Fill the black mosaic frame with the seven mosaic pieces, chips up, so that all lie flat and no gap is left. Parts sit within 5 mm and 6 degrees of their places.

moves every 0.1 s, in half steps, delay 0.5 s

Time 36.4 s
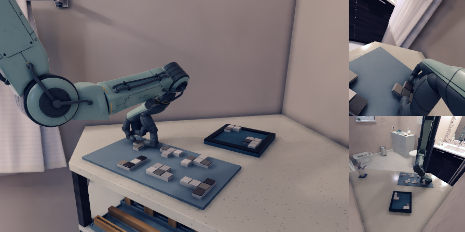C518 R473590445500600500418501558026t522525629i522588630m508552589r487548580e438533374

R500494500m500500496r500500497
R500484500m500500496r500500497
R502474501499502502500m500500496r500501497
R508468501499510502500m500500496r500501497
R516466502500520500500
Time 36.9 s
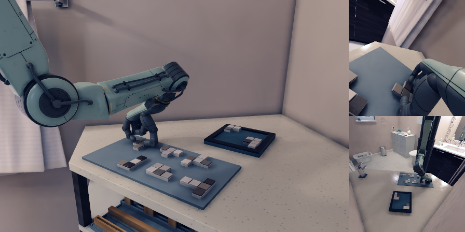C518 R473589445501600500418501558025t522525629i522587630m508552584r487548575e438533374

R529472503500534500500m500501498r500501497
R542480504500550500500
R551490503500560500500
R555496503500566500500m500501499r500502499
R557500503501568498500
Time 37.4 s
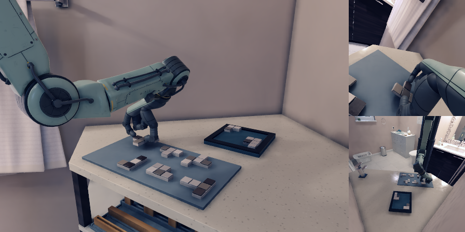C518 R474584445500600499420500560025t523525629i523587630m508552578r487549571e438533374

R556500505501568498500
R556500505501568498500
R559500504499568497500
R559500504499568497500
R558500506499568497500
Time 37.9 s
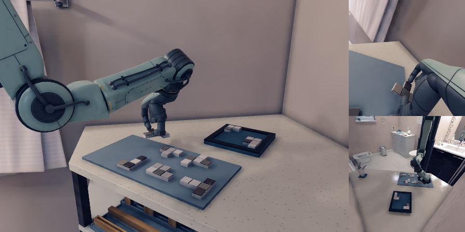C518 R485580446499600499457500590026t523525629i523587630m508553576r487551567e437534369

R556500505499570497500
R556500505499568497500
R556500505499568497500
R556500505499566497500
R553500506497566497500
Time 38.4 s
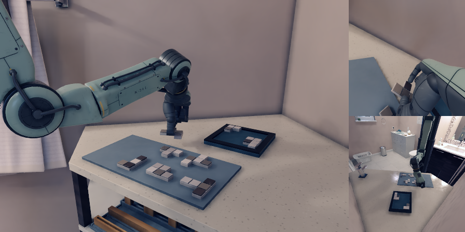C518 R503580448498600499527501596026t523525629i523587630m508554576r487552567e433535367

R553500506497566497500
R556500505497566497500
R558500506499568497500
R558500506499568497500
R556500505496568499500
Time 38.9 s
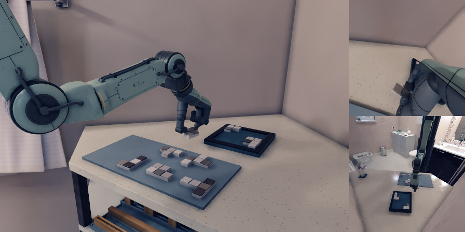C518 R517580450498600500575502566026t523525629i523587630m508554576r487552567e434534370

R552498506496564499500
R547498506496556499500
R542500504496550499500
R535502503498540499500
R527506502498532499500
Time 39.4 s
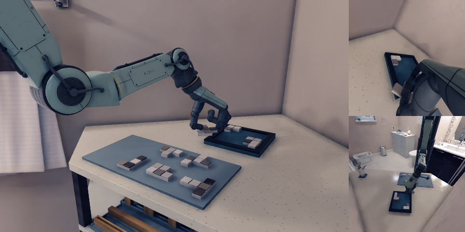C518 R534580452498600500600502502026t523525629i523587630m508554576r487552567e446526387

R523508503498530499500
R518510503498522499500t500512496i502488496
R513512501500514500500
R504510500
R500506500501502498500
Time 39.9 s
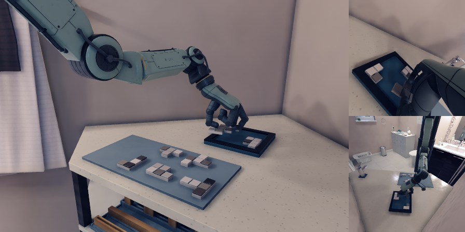C518 R545581453498600499591501459026t523525629i523587630m508554576r487552567e458513400

hold
hold
hold
hold
hold
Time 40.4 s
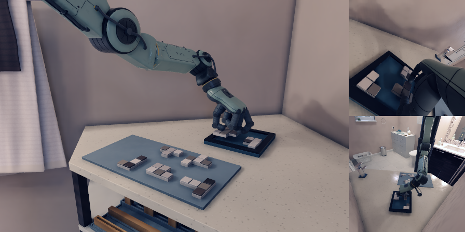C518 R549584453498600499582501443026t522525629i523587630m508554576r487552567e466500408

R500502500503500499500
R498504499
R498504499503500499500
R500504500
R500506500
R500508500
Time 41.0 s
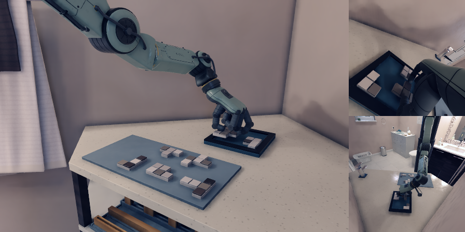C518 R549584454499600499582500443026t522525629i523587630m508554576r487552567e466501408

R498510499
R496510499
R498508499
R498508499
R500504500
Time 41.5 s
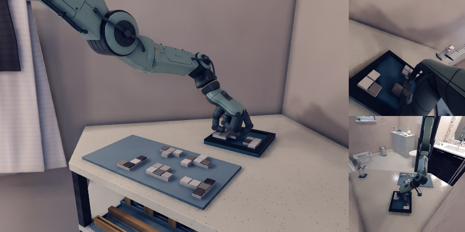C518 R549586454500600501582501443026t522525629i523587630m508554576r487552567e465502407

hold
hold
Rt500508498i501492498
Rt500502499i500497499
Rt500499500i500501500
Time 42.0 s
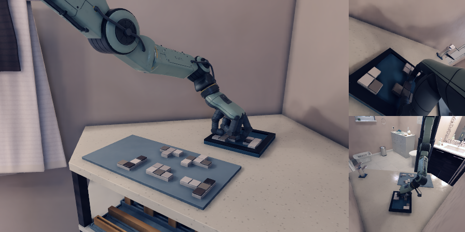C518 R548588453500600501582500443026t522525629i523587630m508554576r487552567e466501408

hold
Rt500498500i500501500
Ri500502500
Rt500498500
R500498500t500499500m500499505r500498504
Ri499500500m500498508r500498506
Ri499500500m500498509r500499506
Rm500500507r500499507
Rm500501505r500499506
Rm500501503r500499505
R500498500m500500502
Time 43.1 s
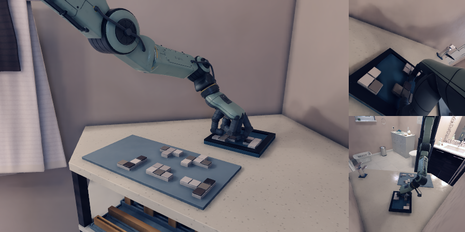C518 R548588453500600501582501443030t522522629i523589630m508553579r487551569e466501408

R500488500e499486502
R500472500e501468503
R500460500e499458502
R498458499e499456502
R498466499e499464502
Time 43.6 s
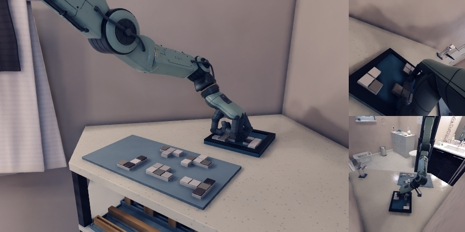C518 R548588453500600501582501443030t522522629i522589630m508553589r487549579e465501408

R500484500e501480503
hold
hold
hold
hold
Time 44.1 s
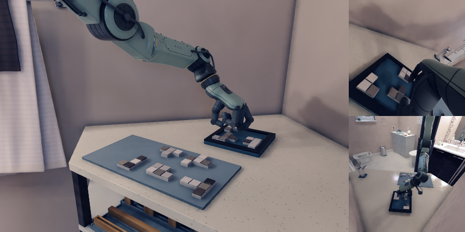C518 R548579453500600501582500443030t522522629i522589630m508552589r487549580e465491408

R496498499500498500500
R493500497500494500500
R488500493500486500500
R480500490500478500500
R477500487500476500500
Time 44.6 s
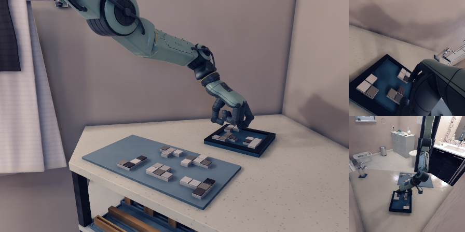C518 R548579453500600501582501443030t522522629i522589630m508552589r487549580e466491408

R476500486500472500500
R470500484500466500500
R466502482500462500500
R463502481500460500500
R455500478501450498500
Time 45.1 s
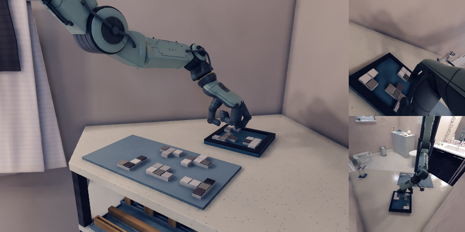C518 R545578452500600500588501453030t522522629i522589630m508552589r487549580e460500402

R448500473500442500500
R445500469500440500500
R447500472502440501500
R447502472502442501500
R448502475500442500500
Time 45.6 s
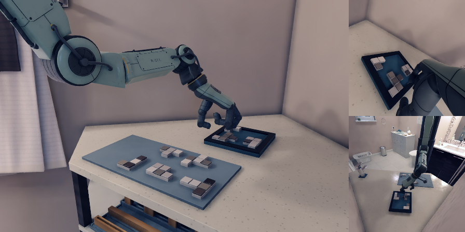C518 R536578447500600500599500487030t522522629i522589630m508552589r487549580e447515387

R450502475500442500500
R450500474501442503500
R450500474501444503500
R448502473499442502500
R447502472499440502500
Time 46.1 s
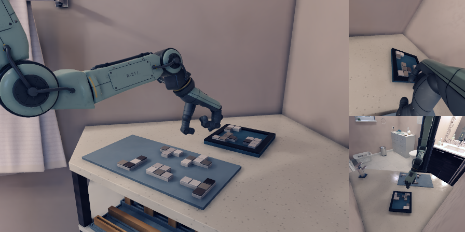C518 R521578439501600500591499542030t522522629i522589630m508552589r487549580e431526367

R445502471499438502500
R441502470499434502500
R437502468499430504500
R437502468499428504500
R437502468499428504500
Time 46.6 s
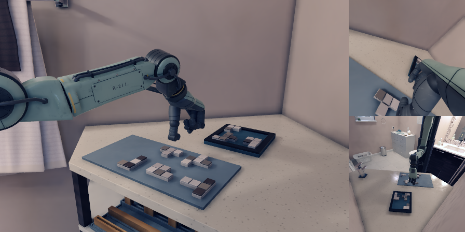C518 R507578431501600500555499584030t522522629i522589630m508552589r487549580e423528357

R435502468499428504500
R436502466499428504500
R436506466499428504500
R439510469497430503500
R447518472497438503500
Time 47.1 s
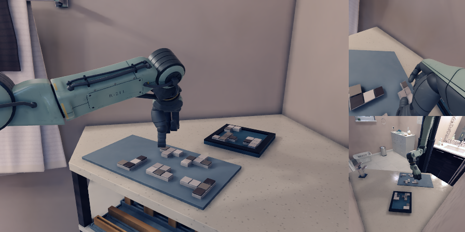C518 R491578423502600501494500600030t522522629i522589630m508552589r487549580e420529354

R455526478497450503500
R470530484497466503500
R484526491497482503500
R493516497499492504500
R498508499
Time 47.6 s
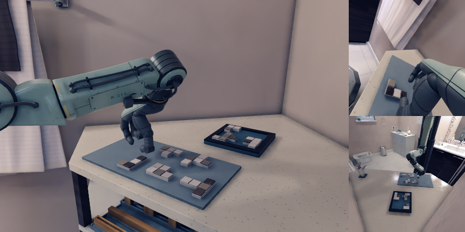C518 R474579413502600501433500575030t522522629i522589630m508552589r487549580e421529355

hold
hold
R500502500
R500508500
R502514501
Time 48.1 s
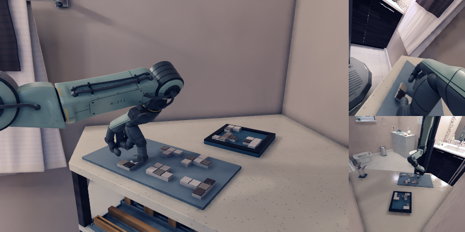C518 R468586410500600500418500557030t522522629i522589630m508552589r487549580e421528355

R502518501
R500516500t500501500i500498500
Rt500505500i501495500
hold
Rt500499500i501495500
Rt500504499i500496499m500500499r500500499
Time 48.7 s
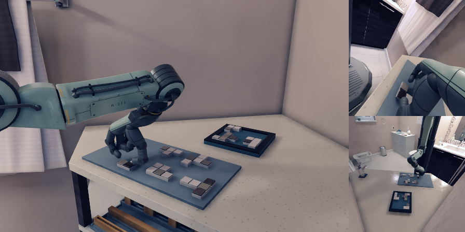C518 R468587410500600500418500558030t522522629i522589630m508552589r487549580e421528355

Rm500500497r500500497
Rt500507498r500500496
Ri501495498m500500496
Rt501506498i501494498r500501497
R500500500t501507498i501493498m500500497r500501497
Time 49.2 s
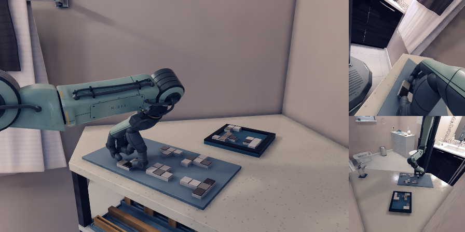C518 R468589410500600500418500558027t522523629i523585631m508552589r487549580e421528355

R500498500
R500492500t500508498i501492498m500500497r500500498
R500478500
R502464501500502500500t500509497i501491497m500501497r500501498
R509450506500510500500t501510497i502490497r500501498
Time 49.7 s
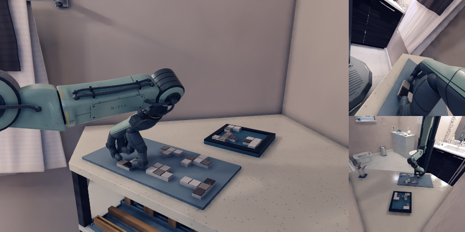C518 R468589410500600500418500558026t522525629i522587631m508552584r487549575e421528355

R519440512500520500500
R534434522500536500500t501511497i502489496m500500498r500500498
R546432529500550500500t500512496i501488495
R557432536500560500500
R562434540500566500500t500513496m500500498r500501499
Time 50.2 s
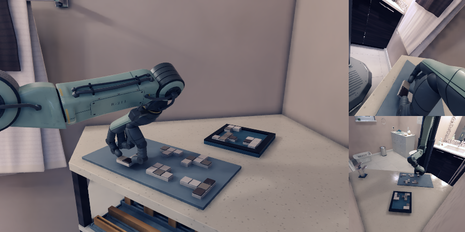C518 R468585410500600500419500558026t522525629i522586631m508553580r487550572e421528355

R563438542500570500500
R563446542500570500500
R563458542501570498500
R563474541499570497500
R563488541499570497500
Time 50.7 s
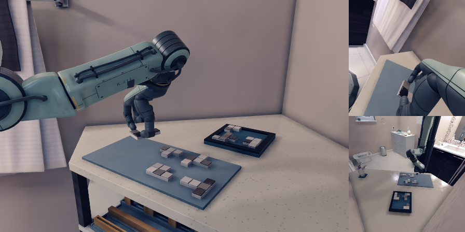C518 R480565418500600500452500588026t522525629i522586631m508553578r487551569e426528357

R565496543501570498500
R565500543501570496500
R563502541500570496500
R563502541499570497500
R565502543499572497500
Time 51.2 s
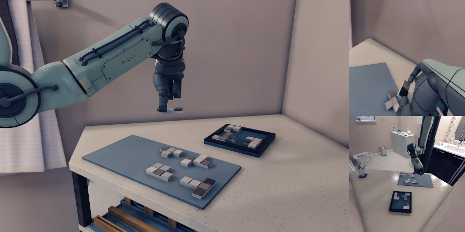C518 R497554430499600499516502599026t522525630i522586631m508553576r487552568e429527360

R563502542498572495500
R563502542498570495500
R563500542499570497500
R562500540499568497500
R558502538497562497500
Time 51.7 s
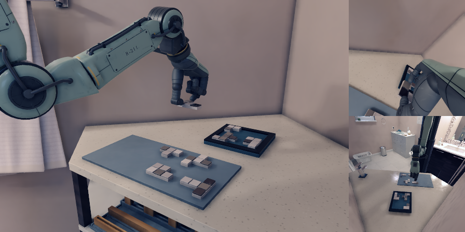C518 R515554442498600499574502567026t522525630i522586631m508553576r487552568e434525369

R553502534496556499500
R546500531498552499500
R537500526499544497500
R532500522499538497500
R531498519498536499500
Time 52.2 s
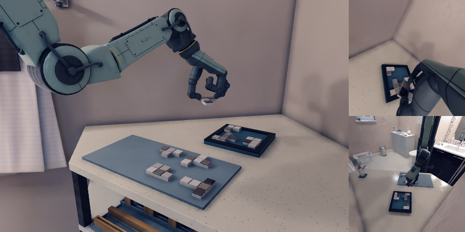C518 R530554453499600500599501514026t522525630i522586631m508553576r487552568e444518384

R529498518498530499500
R524498516499524497500
R520500515501522498500
R517498511500520500500
R512498507500516500500
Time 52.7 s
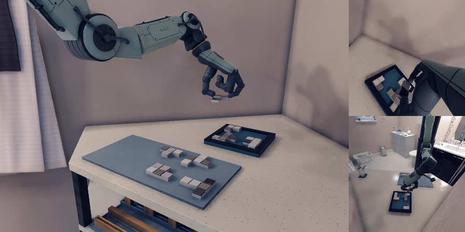C518 R543554461499600499593500465026t522525630i522586631m508553576r487552568e458499405

R509498506
R504498501500504500500
R500498500500502500500
hold
hold
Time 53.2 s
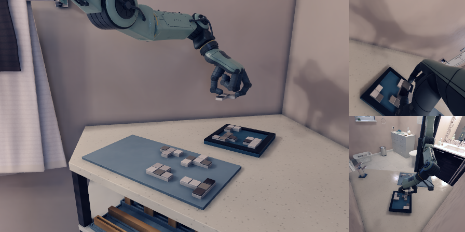C518 R548554465500600498584499446026t522525630i522586631m508553576r487552568e465485414

R500502500
R500510500e498512499
R500522500e498526499
R500536500e498540499
R500546500e500542500
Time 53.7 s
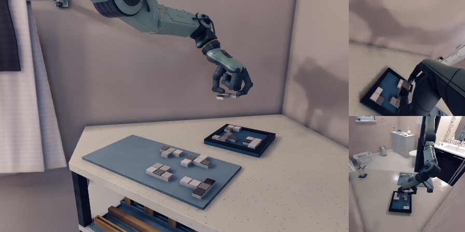C518 R549554466500600498582499442026t522525630i522586631m508553576r487552568e468480417

R500554500e503536503
R500548500e501536503
R500540500e500540500
R500538500e498542499
R500540500e500542500
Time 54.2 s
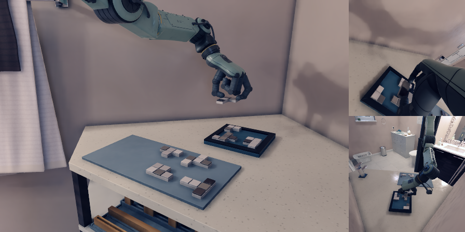C518 R549560466500600498582499442026t522525630i522586631m508553576r487552568e468487417

R500540500e500544500
R500542500e500544500
R500542500e500544500
R500534500e499548497
R500520500e497542497
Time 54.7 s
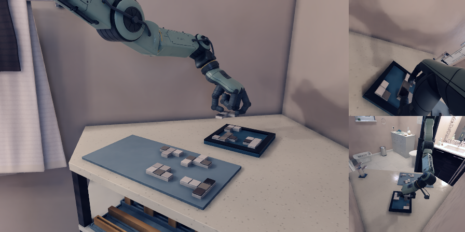C518 R549572466500600498582499442026t522525630i522586631m508553576r487552568e468495417

R500508500
hold
hold
hold
hold
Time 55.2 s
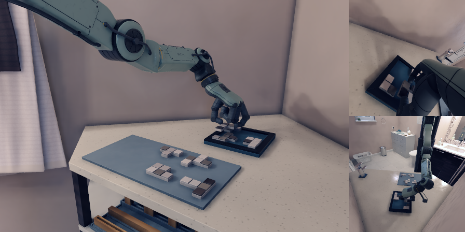C518 R549583466500600498582499442026t522525630i522586631m508553576r487552568e467510417

hold
R501502498505498498500
R499504497508496497500
hold
R500502500501500498500
R502504501
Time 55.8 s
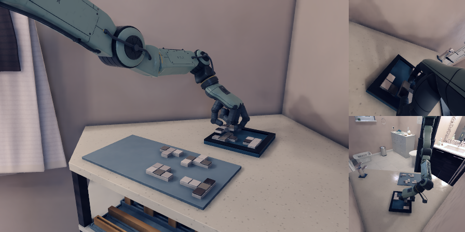C518 R549584466500600498582499442026t522525630i522586631m508553576r487552568e468510417

R500506500
R500506500
R500508500
R500508500
R499510497
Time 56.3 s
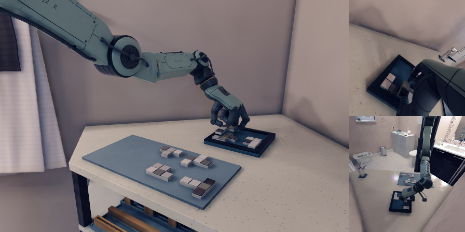C518 R549585466501600502582500443026t522525630i522586631m508553576r487552568e466515414

R499510497
R500510500
R500504500
hold
hold
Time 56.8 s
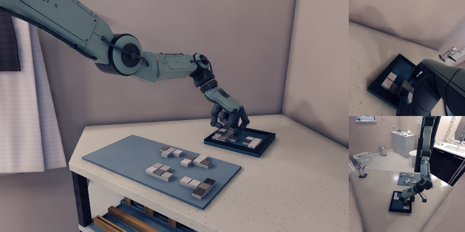C518 R549587466502600502582500443026t522525630i522586631m508553576r487552568e466514414

Rt500512497i502489496m500501500r500500499
Rt500505499i501495499
Rt500499500i500501500m500499500r500500501
Rm500499500r500500501
Rt500499500
